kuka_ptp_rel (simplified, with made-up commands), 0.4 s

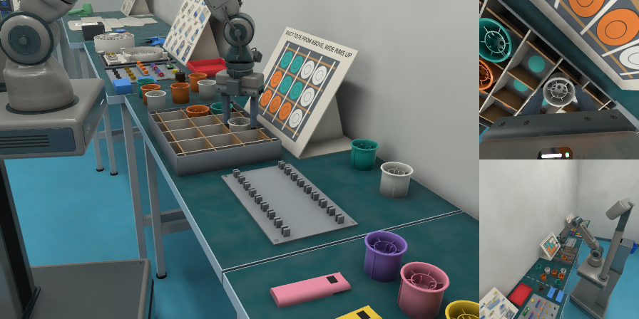R joints -5 37 -9 111 10 32 -71, 535 -17 825, 0 0 -100, 87 -49 0, 61. Torso joints 494. Base. Camera 423 -1113 1236, 9 90 -43, 99 -10 -1

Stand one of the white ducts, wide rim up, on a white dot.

PTP_REL {A1 0.10, A2 0.40, A3 0.12, A4 -0.08, A5 0.04, A6 -0.31, A7 -0.03}
GRIP(49.9)
